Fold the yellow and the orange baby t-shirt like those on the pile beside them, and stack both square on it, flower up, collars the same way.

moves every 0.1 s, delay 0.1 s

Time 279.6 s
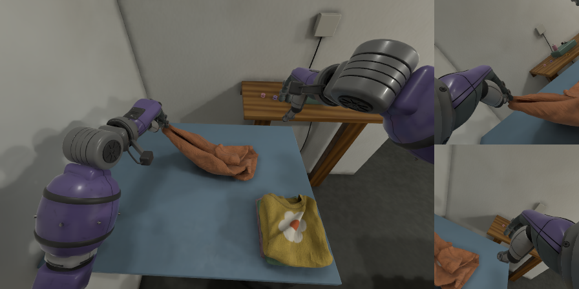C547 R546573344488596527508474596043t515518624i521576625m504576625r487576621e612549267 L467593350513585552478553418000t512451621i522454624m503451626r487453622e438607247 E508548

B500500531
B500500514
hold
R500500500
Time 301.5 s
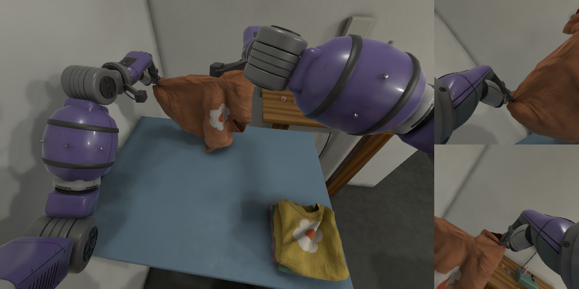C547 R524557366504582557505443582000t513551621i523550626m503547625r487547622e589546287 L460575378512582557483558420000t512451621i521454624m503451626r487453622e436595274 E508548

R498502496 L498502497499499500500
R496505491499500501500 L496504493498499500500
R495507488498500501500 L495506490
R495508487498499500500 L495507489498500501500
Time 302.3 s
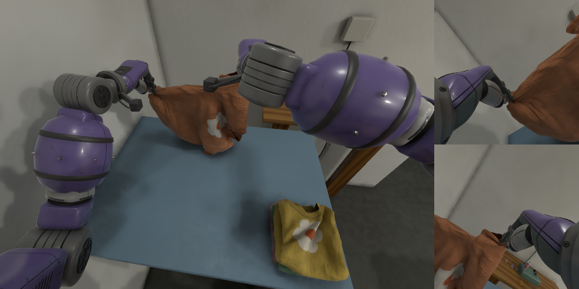C547 R520562357503584554504446584000t513551621i523550626m503547625r487547622e589549286 L456580371510584553484554417000t512451621i521454624m503451626r487453622e434598268 E508548

R492513480497499500500 L493512484497499501500
R492514479497499500500 L492513483496499501500
R491515478496499500500 L491513482496498501500
R491516478496499500500e497506499 L491514481496498501500
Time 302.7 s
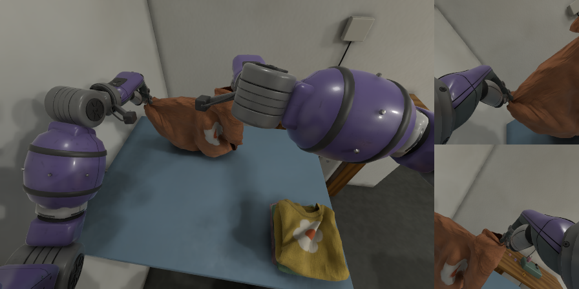C547 R517568348502586550504450586000t513551621i523550626m503547625r487547622e588552286 L453585364509587549485550414000t512451621i521454624m503451626r487453622e431600261 E508548

R491516477496499500500e497506499 L492514481496499501500
R492516477497499500500e497508499 L493514482496499501500
R492517477496498500500e497510499 L493516482495498501500
R492517477496498500500e497510499 L493516481494498501500
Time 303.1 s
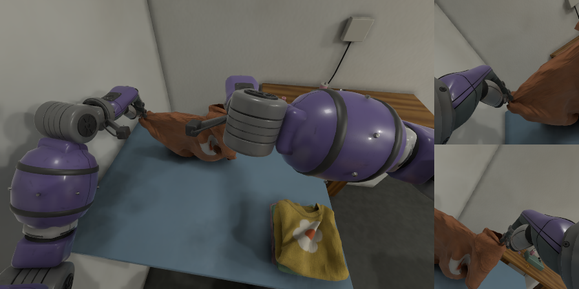C547 R513575339501589546502454589000t513552621i523550626m503547625r487547622e587556286 L450591356507589544486545412000t512451621i521454624m503451626r487453622e429602253 E508548

R492515478497498500500 L492514481495498501500
R493516478497499500500 L492514482495498501500
R493516478496499500500 L493514483494498500500
R493515479497498500500 L494514484494499500500
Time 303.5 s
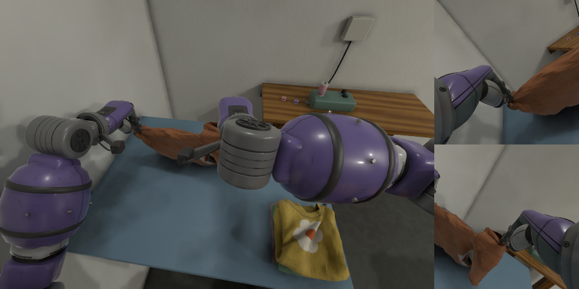C547 R510581329500591542501458591000t513552621i523550626m503547625r487547622e585560285 L447597348505593537488538408000t512451621i521454624m503451626r487453622e428603247 E508548

R494515480497498500500 L493514484495499501500
R494514481497499500500e496507498 L494513484496499501500
R495514482497499500500e495506499 L494512485496498501500e502502487
R495512483498499500500 L495511487496498501500
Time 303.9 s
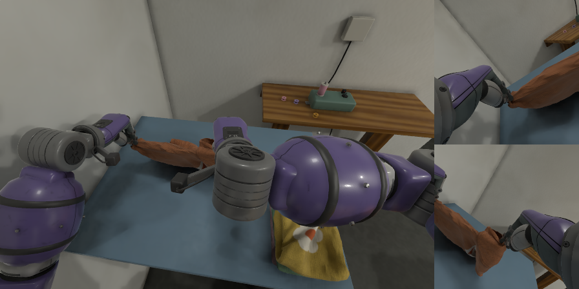C547 R507588321499592538499462592000t513552621i523550626m503547625r487547622e583564284 L445603341504595531490531406000t512451621i521454624m503451626r487453622e427604241 E508548

R496512485497499500500 L496511489496499501500
R497509487498499500500 L496509490496499500500
R497508488498499500500 L496508491497499500500
R497507490 L496507492497499500500
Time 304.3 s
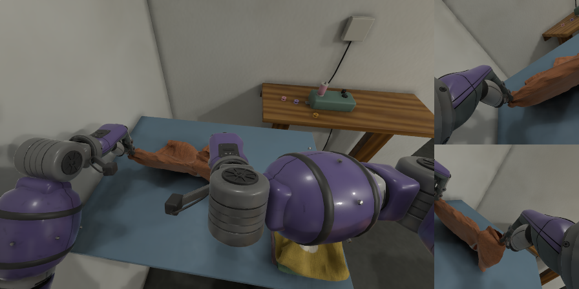C547 R506592315499593535497464593000t513552621i523550626m503547625r487547622e581567283 L443607336503597526492526404000t512451621i521454624m503451626r487453622e427604237 E508548

R499505494 L498504495
R500502498
L500501500
hold
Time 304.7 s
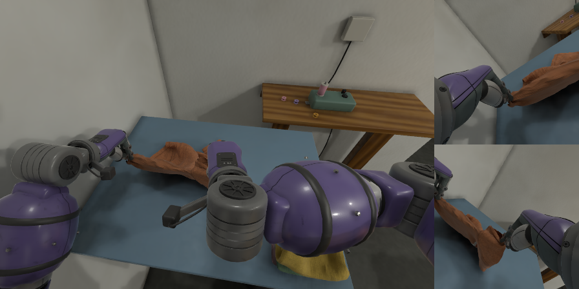C547 R505594313498594535497465594000t513552621i523550626m503547625r487547622e581569282 L442608334502597524492524403000t512451621i521454624m503451626r487453622e427604236 E508548

hold
hold
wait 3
R500500501 L500500501
R501500503 L500500503 B498500500
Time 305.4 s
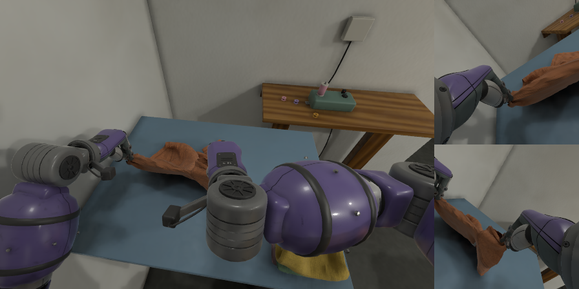C547 R505594313498594535497465594000t513552621i523550626m503547625r487547622e581569282 L442608334502597524492524403000t512451621i521454624m503451626r487453622e427604236 E508548

R501499505 L500500506 B495500500
R502499507 L500500507 B492500500
R502499508 L501499509 B490500500
R502500511 L502499511 B488500500
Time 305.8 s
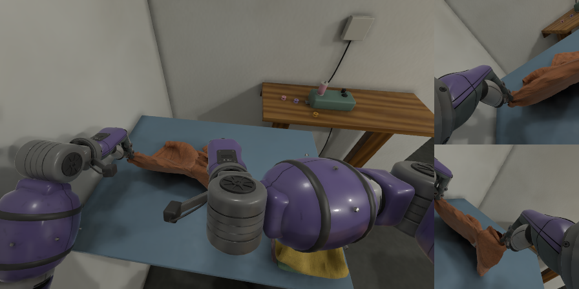C547 R505594315499594535497465594000t513552621i523550626m503547625r487547622e582568282 L442608336502597524492524403000t512451621i521454624m503451626r487453622e427604238 E508548

R502500513e505493501 L502500513 B487500500
R503500515 L502500515 B485501500
R503500515 L502500516 B484501499
R502500514499499500500 L502501515 B484500499
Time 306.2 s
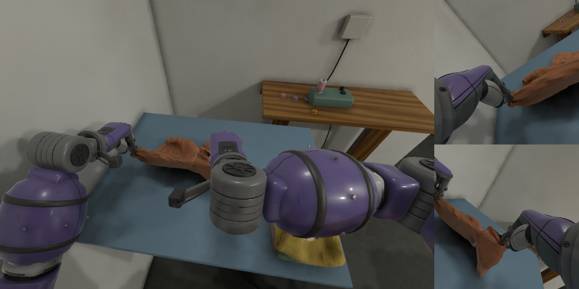C547 R506594321499594535497465594000t513552621i523550626m503547625r487547622e583566282 L443609342502597524492524403000t512451621i521454624m503451626r487453622e428604243 E508548

R503500516 L502500516 B484500500
R504500516500500500500 L502500515 B485500500
R503500514 L501500514 B486500500
R502500513 L501500513 B487500500
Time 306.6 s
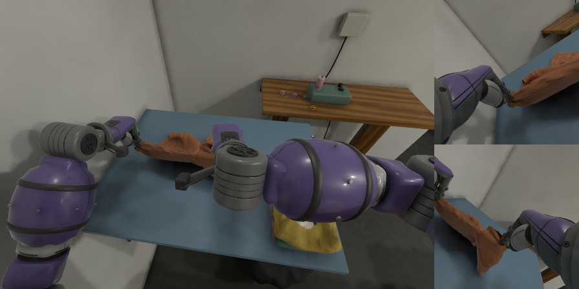C547 R507594327499594534497466594000t513552621i523550626m503547625r487547622e584565282 L444609349503597524492524403000t512451621i521454624m503451626r487453622e429603250 E508548

R502500512 L501500511 B489500500
R502500510e502495502 L502500509 B491500500
R502500507 L501500507 B493500500
L500500505 B495500500
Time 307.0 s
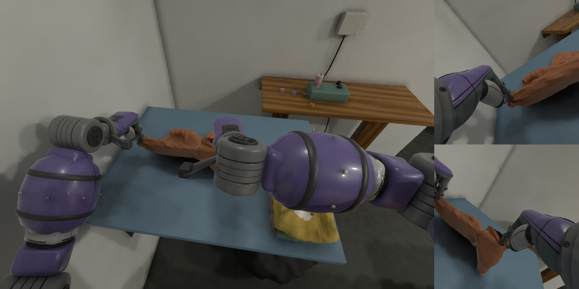C547 R508594332499594534497466594000t513552621i523550626m503547625r487547622e585563283 L445609353502597524492524403000t512451621i521454624m503451626r487453622e430602253 E508548

R501500502 L500500502
hold
R500500501
hold
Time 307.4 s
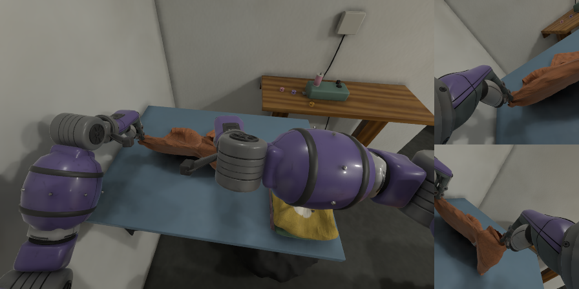C547 R508594332499594534497466594000t513552621i523550626m503547625r487547622e585563283 L445608354502597524492524403000t512451621i521454624m503451626r487453622e430602254 E508548

L499500500
hold
hold
hold
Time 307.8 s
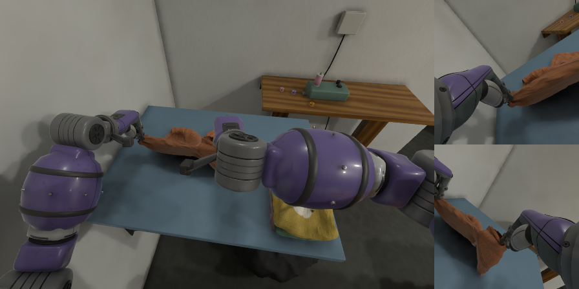C547 R508594332499594534497466594000t513552621i523550626m503547625r487547622e585563283 L445609354503597524492524403000t512451621i521454624m503451626r487453622e430602254 E508548

R500503496499500500500 L500503497
R499507491498499500500 L499505494499500500500
R499510487498499500500 L499508491498500500500
R500512486497499500500 L498508490498500501500
R499514484497499500500 L498510488498500501500
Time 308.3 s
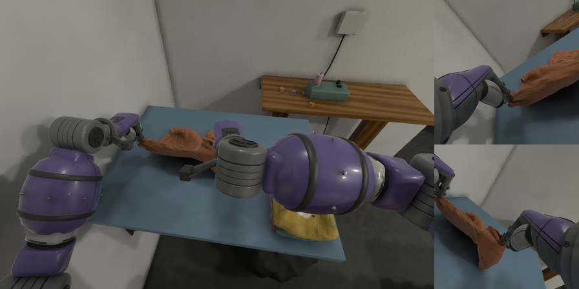C547 R507597329498595532496468595000t513552621i523550626m503547625r487547622e585566282 L445611351503597522492523403000t512451621i521454624m503451626r487453622e429603251 E508548

R499515482496498499500 L498511487497500500500
R499517479496498499500 L499512486497500500500
R499518479496498500500e502507495 L498513485497500501500
R499520478495498500500 L498514483497500501500
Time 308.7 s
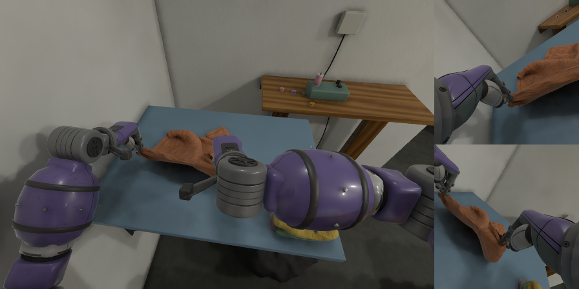C547 R507604321498596527494473596000t513552621i523550626m503547625r487547622e586570279 L444615345502598519492519402000t512451621i521454624m503451626r487453622e429604245 E508548

R499520479495498500500 L498513483497500500500
R499520479495498499500 L498513484497500500500
R499521479495498499500 L498514484497500501500
R499521480495498499500 L499514484497500501500
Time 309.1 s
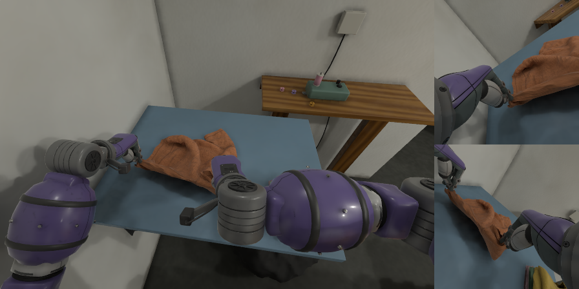C547 R506612312498598520491480597000t513552620i523550626m503547625r487547622e586574276 L443621338502599515492515401000t512451621i521455624m503451626r487453622e428605238 E508548

R499520481495498500500e501507493 L499513484
R499519482496498500500e501506494 L499511485498500500500
R500519483496498499500e501507494 L499511485498500500500
R500518485496498499500e500507494 L499510487498500500500
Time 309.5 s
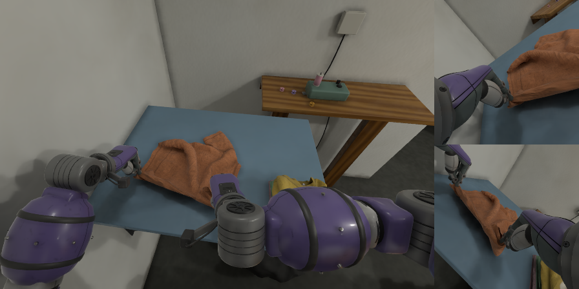C547 R506621304498599514488486598000t513552620i523550626m503547625r487547622e586577274 L443626331501599511491511401000t512451621i521455624m503451626r487453622e428605232 E508548

R500515487496499500500 L499508489
R500513489497499500500 L499507491499500501500
R500511491498499500500 L499506492499500501500
R500506495 L500504496499500500500
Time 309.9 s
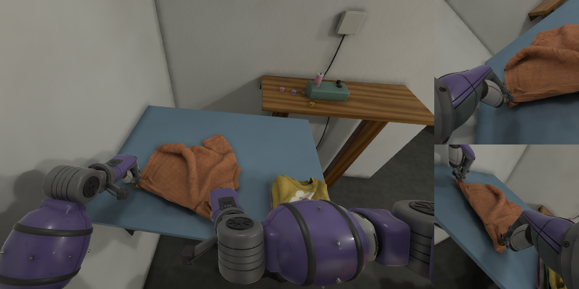C547 R506627298498600510486490599000t513553620i523550626m503547625r487547622e586580271 L443630326501600509491509401000t512451621i521455624m503451626r487453622e428605227 E508548

hold
R500500500499500499500
hold
hold
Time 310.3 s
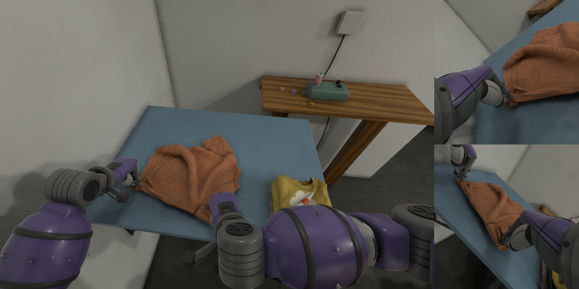C547 R505628297499600508486491599000t513553620i523550626m503547625r487547622e586580271 L443630326501600509491509401000t512451621i521455624m503451626r487453622e428605227 E508548

hold
L499500500t508470480i496521488m503514492r500499500
Lt506486492i499505497m502503496r499491501
L498500500t504512501i501485502m500487500r499481501
L498501501t503526503i500476502m500480501r499480500
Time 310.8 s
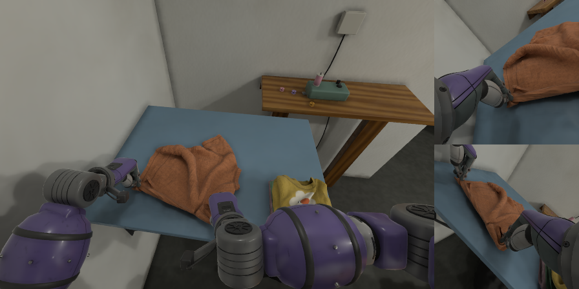C547 R505628297499600508486492599000t513553620i523550626m503547625r487547622e586580271 L443631325501600509491509401000t512450621i522455624m503449625r487448622e428605227 E508548

L498501501t504531504i500476502m500484500r501486499
L498501500t505530504i498476501m501489500r501492499
L499501499t501509501i499492500m501496499
Lt499500500i499499500
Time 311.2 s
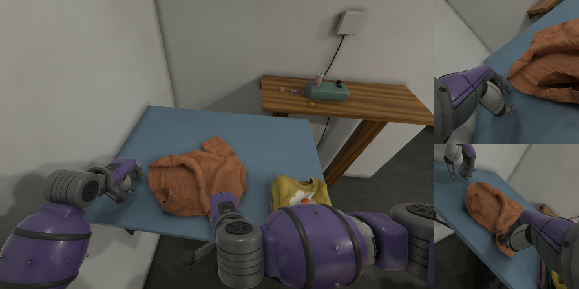C547 R506628297499600508486492599000t513553620i523550626m503547625r487547622e586580271 L442631325501600509492509401036t516480624i521428625m503430626r487430622e428605226 E508548

L500496500t499496500i500503500
L500490501
R500500500 L500486502500501500500
L500484503
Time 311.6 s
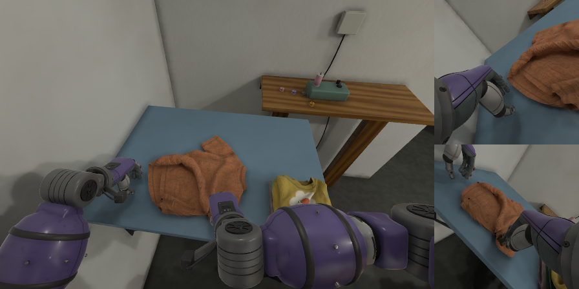C547 R506628297499600508486492599000t513553620i523550626m503547625r487547622e586580271 L442628326501600509491509401033t515478624i521429625m504430625r487429622e427604228 E508548

L499483503
L500483504500501500500
L500485506
L500487509500501500500
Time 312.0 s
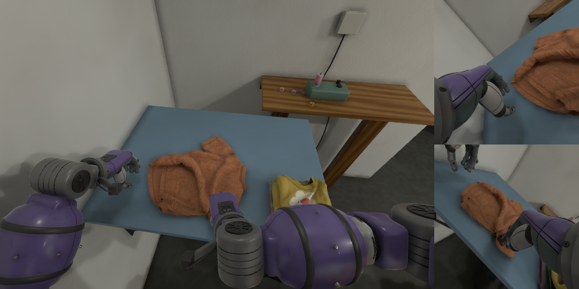C547 R506628297499600508486492599000t513553620i523550626m503547625r487547622e586580271 L442622327501600509490509401033t515477624i521429625m504430625r487429622e425604232 E508548

L501487513
L502488517501501500500
L503490522501502500500
L503491525
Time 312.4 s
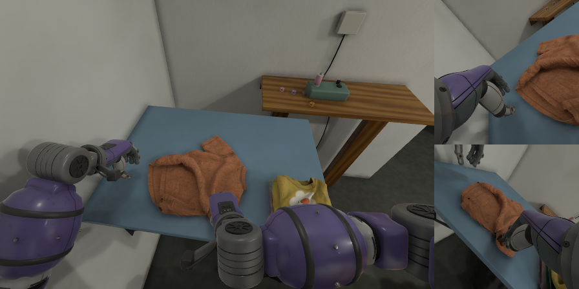C547 R506628297499600508486492599000t513553620i523550626m503547625r487547622e586580271 L442617333501600509489509401033t515477624i521429625m504430625r487429622e424603241 E508548

L503493526501501500500
L504495525501501500500
L504498524501502500500
L504500522
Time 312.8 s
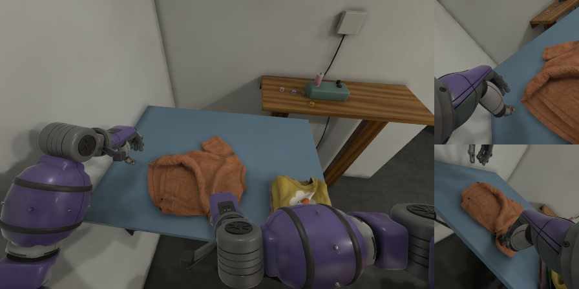C547 R506628297499600508486492599000t513553620i523550626m503547625r487547622e586580271 L444614344501599510486510401033t515477624i521429625m504430625r487429622e425601251 E508548

L504503521502501499500
L504504520502501499500
L504505519
L504505517501501500500
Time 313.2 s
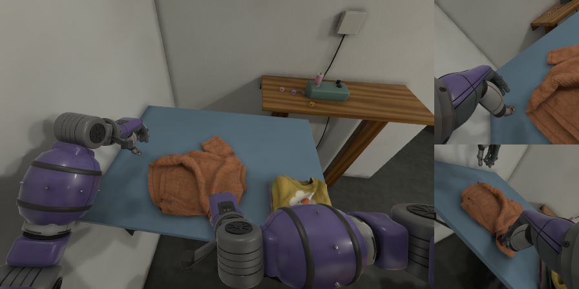C547 R506628297499600508486492599000t513553620i523550626m503547625r487547622e586580271 L445615353502599512485512402033t515477624i521429625m504430625r487429622e427600257 E508548

L504506515502501500500
L503506513
L503506512501501500500
L503506510
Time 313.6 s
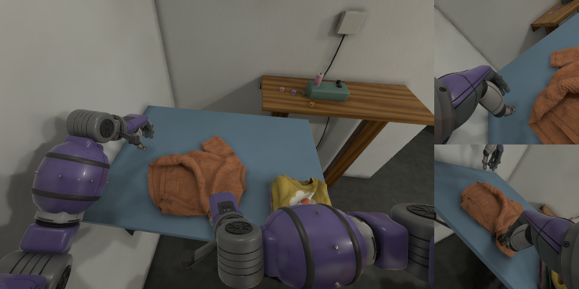C547 R506628297499600508486492599000t513553620i523550626m503547625r487547622e586580271 L447618359502599513484513402033t515477624i521429625m504430625r487429622e429599261 E508548

L502504506
hold
hold
hold
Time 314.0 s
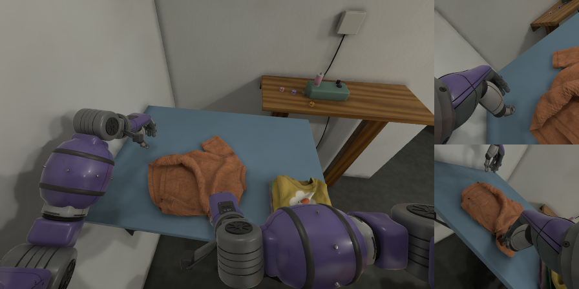C547 R506628297499600508486492599000t513553620i523550626m503547625r487547622e586580271 L448619361502599513483514402033t515477624i521429625m504430625r487429622e429599262 E508548

L500500499500497500500t500505500i500495500m500495500r500495500e506503499
L500500498499494500500
L500500498499492499500
L500500498499491499500
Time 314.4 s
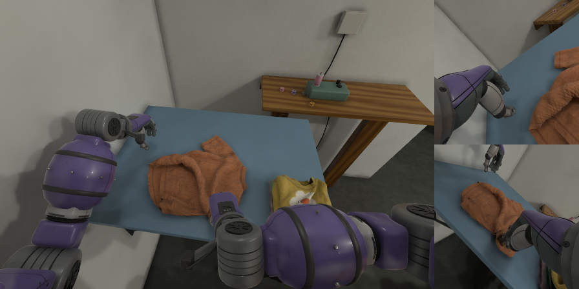C547 R506628297499600508486492599000t513553620i523550626m503547625r487547622e586580271 L447619360502599513490513401042t515482624i521425625m504425625r487424622e432600262 E508548

L501500497498490500500
L501500496498489500500
L501500497498488499500
L500501496497488499500
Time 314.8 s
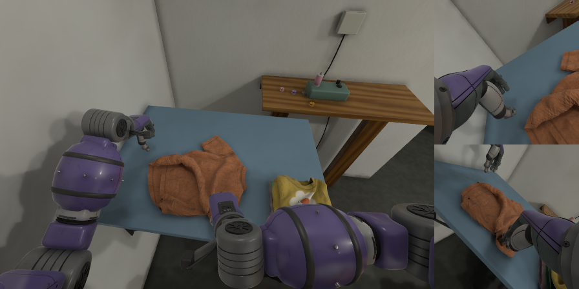C547 R506628297499600508486492599000t513553620i523550626m503547625r487547622e586580271 L448619359501599510506510401042t515482624i521424625m504425625r487424622e436602262 E508548

L500500497497487499500
L500501496497486500500
L501501496497485500500
L501501496497484499500
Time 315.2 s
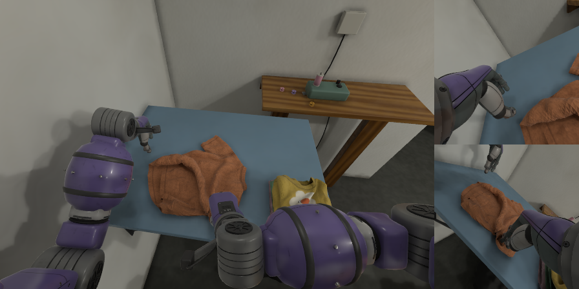C547 R506628297499600508486492599000t513553620i523550626m503547625r487547622e586580271 L448619357500600506526506404042t515482624i521424625m504425625r487424622e442603263 E508548

L501501496497484499500e509500504
L501501496497484500500e502498506
L500501496497483500500e503497507
L500502496497483499500e504497508
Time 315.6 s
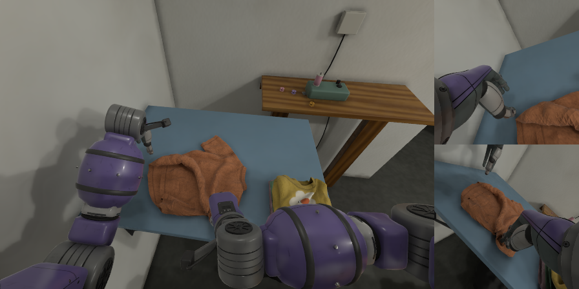C547 R506628297499600508486492599000t513553620i523550626m503547625r487547622e586580271 L448620355501600502548502412042t515482624i521424625m504425625r487424622e445602265 E508548

L501502497497482499500e503496509
L500502496497482499500
L500501496497483498500e505495510
L501502496497483498500e502495510
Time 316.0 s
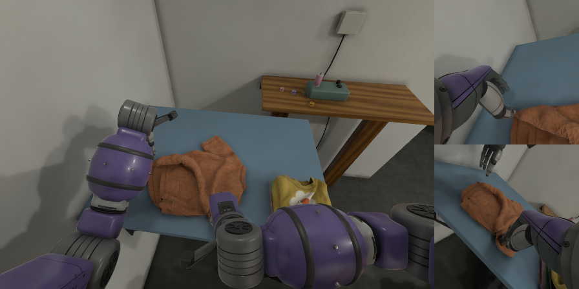C547 R506628297499600508486492599000t513553620i523550626m503547625r487547622e586580271 L448621353503600499568497427042t515482624i521424625m504425625r487424622e447601268 E508548

L500502497497482498500e504495510
L499502497498483497500
L500502497499483496500
L501503497499484496500
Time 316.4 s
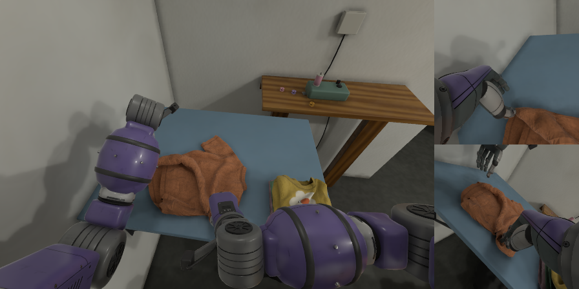C547 R506628297499600508486492599000t513553620i523550626m503547625r487547622e586580271 L448622352508600497584492447042t515482624i521424625m504425625r487424622e450599271 E508548

L500503497499484497500
L499503497498484497500
L500503497498485497500
L500503498499485497500
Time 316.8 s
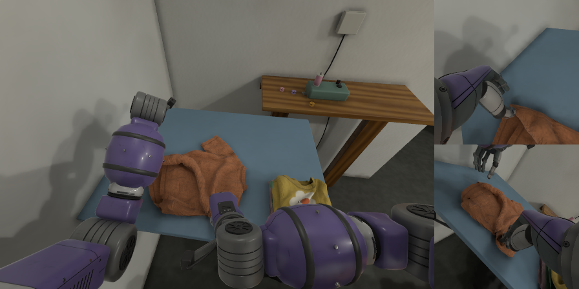C547 R506628297499600508486492599000t513553620i523550626m503547625r487547622e586580271 L449623351513599498594487468042t515482624i521424625m504425625r487424622e455598274 E508548

L500503498499487498500
L500503498499488498500
L500503498499488498500
L500503498499488498500
